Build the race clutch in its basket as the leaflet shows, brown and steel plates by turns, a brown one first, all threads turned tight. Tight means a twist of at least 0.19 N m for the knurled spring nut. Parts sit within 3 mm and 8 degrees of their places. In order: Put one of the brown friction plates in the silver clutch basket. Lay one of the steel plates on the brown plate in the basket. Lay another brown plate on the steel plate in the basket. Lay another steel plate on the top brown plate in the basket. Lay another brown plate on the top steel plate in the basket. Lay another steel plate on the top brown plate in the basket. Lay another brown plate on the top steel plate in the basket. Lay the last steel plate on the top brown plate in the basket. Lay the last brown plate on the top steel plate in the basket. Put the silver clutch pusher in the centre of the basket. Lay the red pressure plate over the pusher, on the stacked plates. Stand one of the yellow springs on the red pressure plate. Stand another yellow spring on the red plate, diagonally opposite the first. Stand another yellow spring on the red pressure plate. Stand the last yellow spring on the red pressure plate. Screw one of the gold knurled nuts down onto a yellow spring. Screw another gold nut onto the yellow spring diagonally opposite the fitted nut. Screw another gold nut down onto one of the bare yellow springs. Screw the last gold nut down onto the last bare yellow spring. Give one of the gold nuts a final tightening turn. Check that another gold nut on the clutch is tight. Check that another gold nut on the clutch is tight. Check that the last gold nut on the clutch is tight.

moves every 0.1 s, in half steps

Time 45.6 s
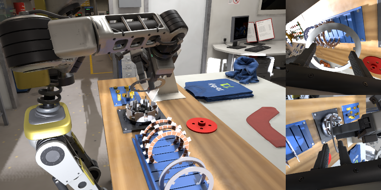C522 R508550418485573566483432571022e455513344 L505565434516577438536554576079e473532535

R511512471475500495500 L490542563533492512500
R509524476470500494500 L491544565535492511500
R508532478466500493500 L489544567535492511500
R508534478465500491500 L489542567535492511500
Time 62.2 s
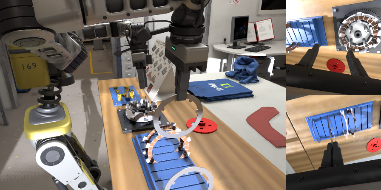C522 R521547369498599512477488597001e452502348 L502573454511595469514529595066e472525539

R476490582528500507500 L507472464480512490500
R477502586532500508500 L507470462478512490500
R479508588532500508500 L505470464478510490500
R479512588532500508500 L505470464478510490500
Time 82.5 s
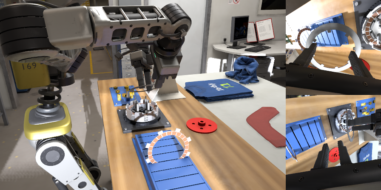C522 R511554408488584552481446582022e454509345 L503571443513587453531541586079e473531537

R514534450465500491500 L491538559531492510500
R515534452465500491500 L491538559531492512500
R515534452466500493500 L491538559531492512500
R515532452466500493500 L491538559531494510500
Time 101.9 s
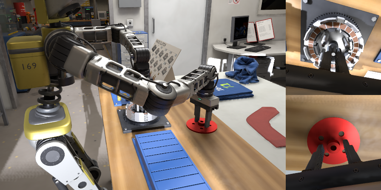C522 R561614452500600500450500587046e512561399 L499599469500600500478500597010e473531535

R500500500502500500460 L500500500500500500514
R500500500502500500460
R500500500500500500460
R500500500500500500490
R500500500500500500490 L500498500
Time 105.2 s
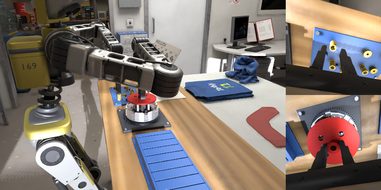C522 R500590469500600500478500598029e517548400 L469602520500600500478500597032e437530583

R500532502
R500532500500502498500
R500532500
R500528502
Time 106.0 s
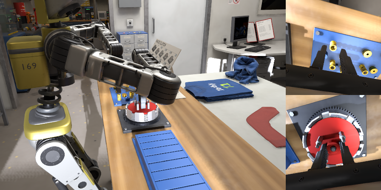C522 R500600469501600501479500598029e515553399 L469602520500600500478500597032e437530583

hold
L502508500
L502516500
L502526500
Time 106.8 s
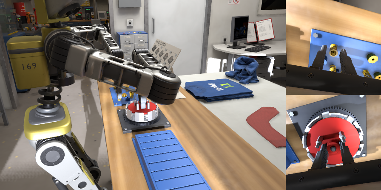C522 R500600469501600501479500598029e515553399 L469609520500600500478500597032e438534582

L500502500
R500500500500500500511 L500500500500500502468
hold
L500500500500500500500
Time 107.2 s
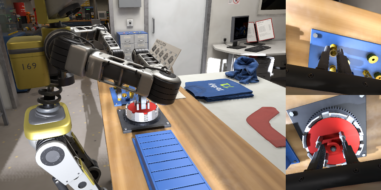C522 R500600469501600501479499598040e515553399 L469610520499600500478500597018e439534582

hold
hold
R500490500
R500478500 L500498500
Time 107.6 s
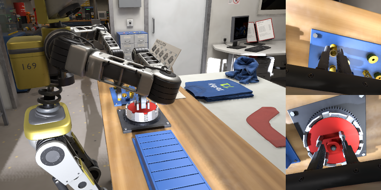C522 R500599469501600501479500598040e515553399 L469610520500600500478500597018e439534582

R500458500 L500486500
R501444496 L502472498e500478502
R503440483e502482500 L506454491e505468497
R505446466e502454467 L512440479500502500500
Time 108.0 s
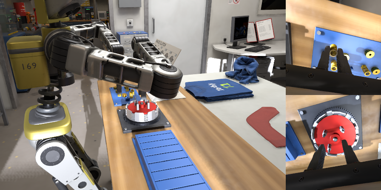C522 R500587467501600501478500598040e516548399 L470602519500600500478500597018e439530582

R509458441e491440436 L526440458500504500500
R512466420e474454411 L543446438500506500500
R514474407 L552454424500508500500
R516476405 L555458418500510500500
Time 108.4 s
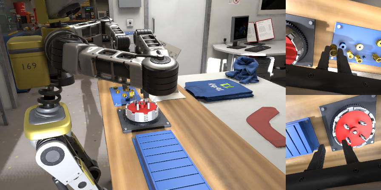C522 R503580449501600501479499598040e511539381 L480591505500600500483500599018e451524573

R513478403 L556462415500510500500
R515478401 L557464417500508500500
R515478401 L555472418498508500500
R515478403 L553482420498508498500
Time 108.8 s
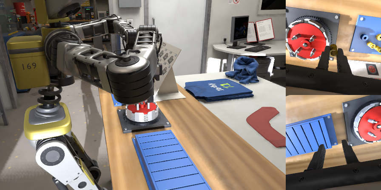C522 R506575428501600501478499598040e495534360 L492584487499600500489500599018e464521556

R515478403 L552494424500508498500
R515478403 L549502427500508498500
R514480409 L547504429500508498500
R514480418 L544506434500508498500
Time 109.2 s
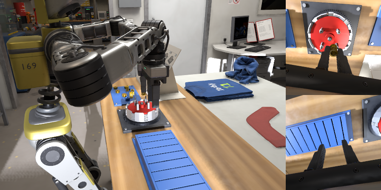C522 R509570407501600501479499598040e474529347 L502584471500600500495500600018e472523538

R510486439 L533504451500506500500
R506492460 L522502469500504500500
R503496483 L512502487
R501498496
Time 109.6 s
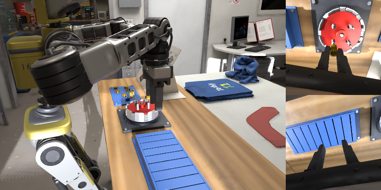C522 R510568400501600501479499598040e466527344 L506584465499600500498500600018e474524529

hold
hold
L500504500
L498512500
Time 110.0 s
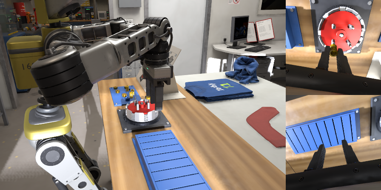C522 R510568400501600501479500598040e466527344 L506585465500600500498500600018e474524529

L498524500498500498500
L500534500
L500540500
L500540498
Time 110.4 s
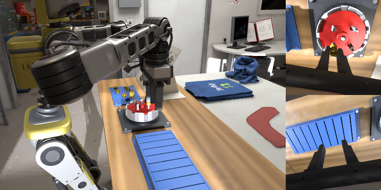C522 R510568400501600500479500598040e466527344 L506593465500600499498501600018e475528530

L500532500
L500520500
hold
hold
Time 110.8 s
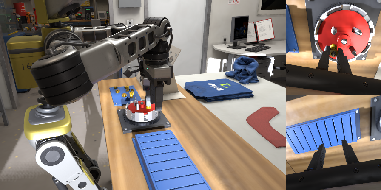C522 R510568400501600500479500598040e466527344 L506596465500600499498501600018e475530529

hold
L500500502500500500512
hold
L500500500
hold
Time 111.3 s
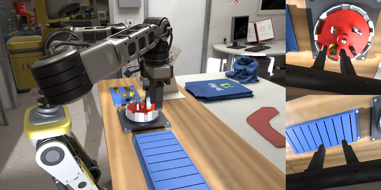C522 R510568400501600500479500598040e466527344 L506596465500600499498501600030e475530529

L500494500
L500484500
L498470502
L497456505
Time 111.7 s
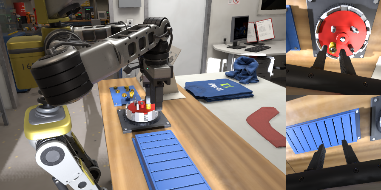C522 R510568400501600500479500598040e466527344 L506592465500600499498501600030e475528530

L491452516500498500500
L483460536502494500500
L473474558500490500500e482476563
L463488579500488500500e473482581
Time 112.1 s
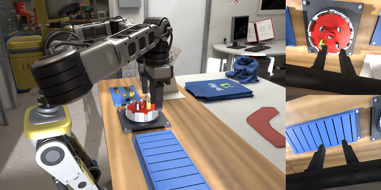C522 R510568400501600501479500598040e466527344 L501584475501600499493501600030e472523538

L459500588500488502503e465488589
L461506589500488502500
L465512591500486502500
L468520592500486500500
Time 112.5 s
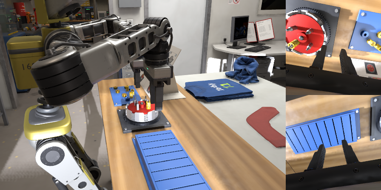C522 R510568400501600501479500598040e466527344 L493586495500600499483501598033e463522557

L471528591500488500500
L475532591500488502500
L477534590500486502500
L477534590502486500500
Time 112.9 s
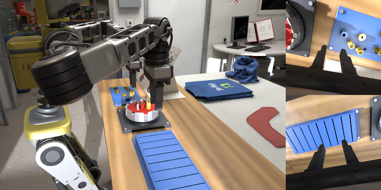C522 R510568400501600501479500598040e466527344 L488593515500600499473501596033e451525573

L479536580502488500500
L484540562500488502500
L490538543500490502500
L496532521500492500500
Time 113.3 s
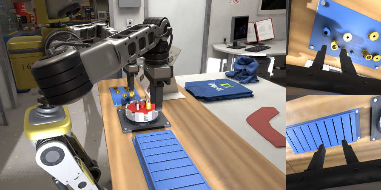C522 R510568400501600501479500598040e466527344 L485601527500600499465501594033e440530581

L499520506
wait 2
L500500500
hold
L500504500
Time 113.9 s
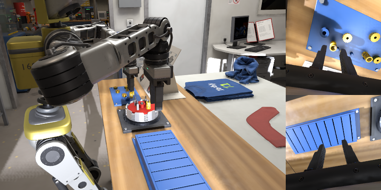C522 R510568400501600500479500598040e466527344 L485603527500600499464501593033e440531582

L502510500e507498495
L502520500502500500500
L502526502
L500528502
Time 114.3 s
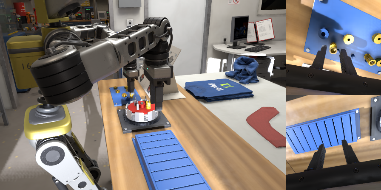C522 R510568400501600500479500598040e466527344 L485607527500600500464500593033e441532581

L500520500
L500512500
hold
L500500500
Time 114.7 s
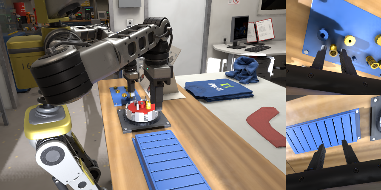C522 R510568400501600500479500598040e466527344 L485610527500600500464500593033e441534581

L500498500500500500467
hold
L500500500
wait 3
L500498500
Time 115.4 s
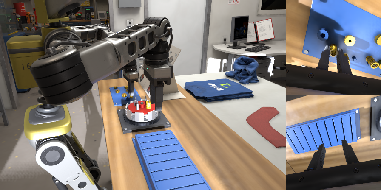C522 R510568400501600500479500598040e466527344 L485609527500600500464500593018e441533581

L500488500
L500472498
L502450489500502500500
L504434477500504500500
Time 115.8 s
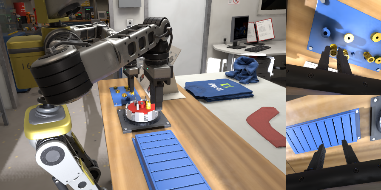C522 R510568400501600500479500598040e466527344 L485601526501600500465500594018e441531581

L507432452500508500500
L509438431500512502500
L512444416500516502500
L514448407500516500500e562470441
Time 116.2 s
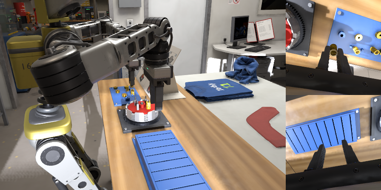C522 R510568400501600500479500598040e466527344 L487588510500600501475499597018e450524574

L514460405500516500500e559474437
L512474408500518500500e554482434
L512488410500518500500e551492429
L512500410498518500500e547500427
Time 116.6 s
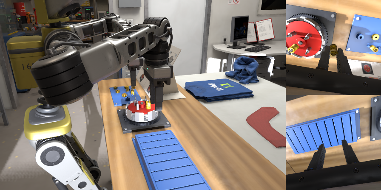C522 R510568400501600500479500598040e466527344 L490583490500600501487499599018e463520558

L511506414498516500500
L511506422500514498500
L509504441500512498500
L505502462498508500500
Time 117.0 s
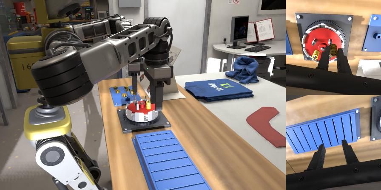C522 R510568400501600500479500598040e466527344 L492584475500600501497499600018e470521544

L503502483
hold
L500500500
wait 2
L500506500
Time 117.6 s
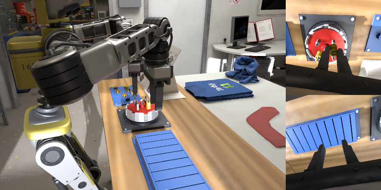C522 R510568400501600500479500598040e466527344 L492584474500600500498500600018e471521542

L500512502
L500524500
L500534500500500498500
L502540500
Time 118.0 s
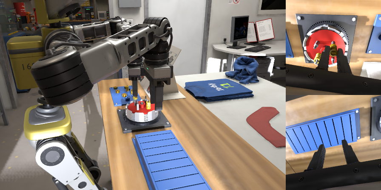C522 R510568400501600500479500598040e466527344 L492589474500600500498500600018e471524542

L500538500
L500530500
L500518500
L500508500
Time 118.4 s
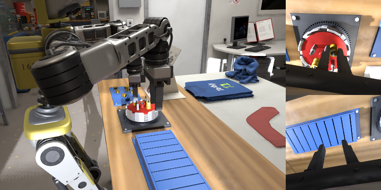C522 R510568400501600500479500598040e466527344 L492596474501600500498500600018e472527542

hold
hold
L500500500500500500511
hold
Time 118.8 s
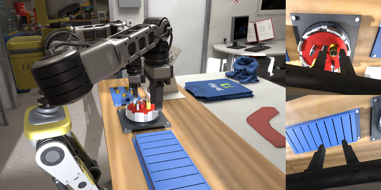C522 R510568400501600500479500598040e466527344 L492596474501600500498500600029e472527541

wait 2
L500498500
L500488500
L500476502
L501458506
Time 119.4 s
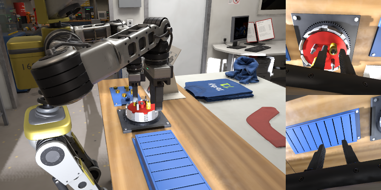C522 R510568400501600500479500598040e466527344 L492594474501600500498500600029e471526542

L503446516
L506456542
L508472568
L506492591
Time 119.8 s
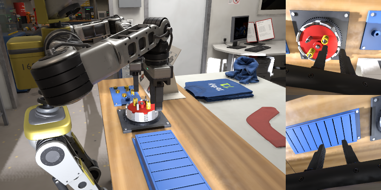C522 R510568400501600501479500598040e466527344 L493584482501600500498500600029e468522550

L502506602500500500503
L495518605
L486526605
L480530604502500502500e437508572
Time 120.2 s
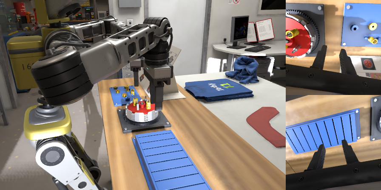C522 R510568400501600501479500598040e466527344 L492588505501600500498500600032e456524567

L480528604
L482528604
L479532600
L482536585
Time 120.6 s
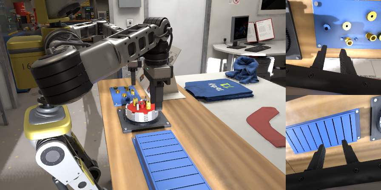C522 R510568400501600501479500598040e466527344 L488594528500600500498500600032e441527581

L487538566
L494536540
L498528519
L499514506
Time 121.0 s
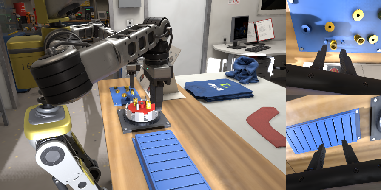C522 R510568400501600500479500598040e466527344 L486602537500600500498500600032e434530585

L500504500
hold
hold
L500508500
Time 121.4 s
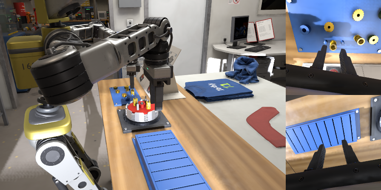C522 R510568400501600500479500598040e466527344 L486602537500600501498499600032e434531585

L500516500
L500526500498500500500
L502530498
L500526498
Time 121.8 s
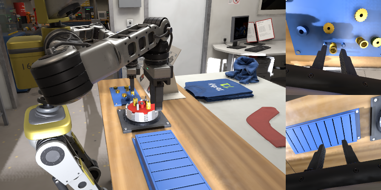C522 R510568400501600500479500598040e466527344 L486607537500600500498500600032e435533584

L500516500
hold
L500502500
L500500500500500500468
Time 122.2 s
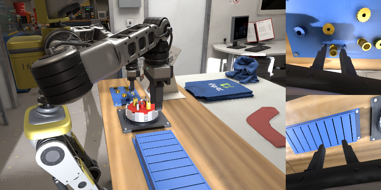C522 R510568400501600500479500598040e466527344 L486609537500600500498500600032e435534584

hold
hold
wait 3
L500498500
L500488500
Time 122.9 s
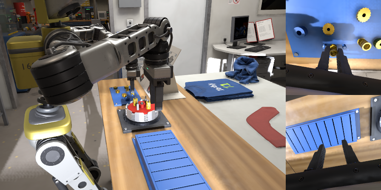C522 R510568400501600500479500598040e466527344 L486609537500600500498500600017e435534584

L500474498
Re500502500 L500456490e504472499
L504442479500496500500
L505444454500492500500
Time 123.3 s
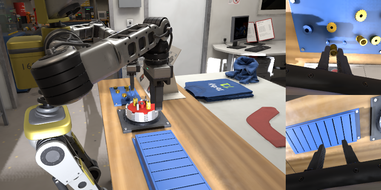C522 R510568400501600501479500598040e466527344 L486600535500600500497500600017e436529584

L508452429500490500500
L511462412500488502500
L511466404500486500500
L512468400500484500500
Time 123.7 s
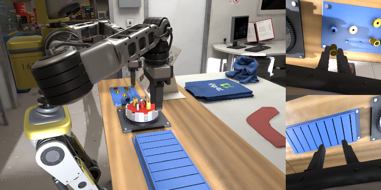C522 R510568400501600500479500598040e466527344 L489591517500600500488500599017e448525576

L512468400500484500500
L512468400498484500500e560476431
L511470402498486500500
L511478404500486500500
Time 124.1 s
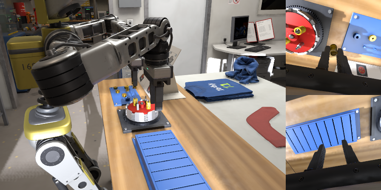C522 R510568400501600500479500598040e466528344 L491584495500600500476500597017e461521560

L510488408500484498500
L511498410498484498500
L511502414498486500500
L510506418500486500500
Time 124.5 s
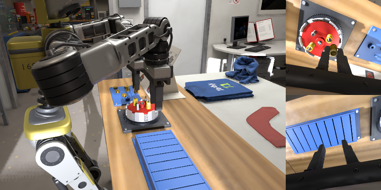C522 R510568400501600500479500598040e466528344 L493583476500600500465500594017e470521543

L507506425500486498500
L505504444500490498500
L505502464
L503500483498498500500
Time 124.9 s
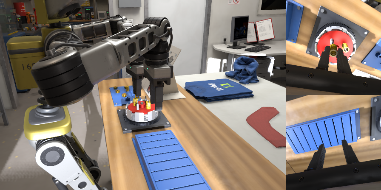C522 R510568400501600500479500598040e466528344 L495584463500600500458500591017e474521531

hold
hold
L500500502
hold
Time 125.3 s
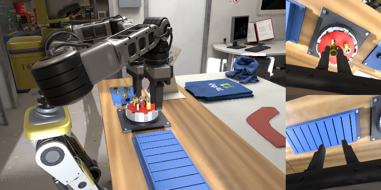C522 R510568400501600500479500598040e466528344 L495584462500600499458501591017e474521531

L500506500
L500514500502500500500
L500524502
L500534502
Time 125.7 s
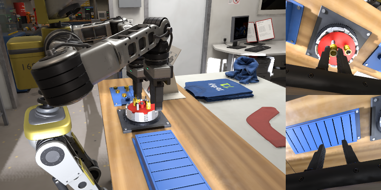C522 R510568400501600501479500598040e466528344 L495588462500600500458500591017e474523531

L500540500
L500540500
L500532500
L500520500
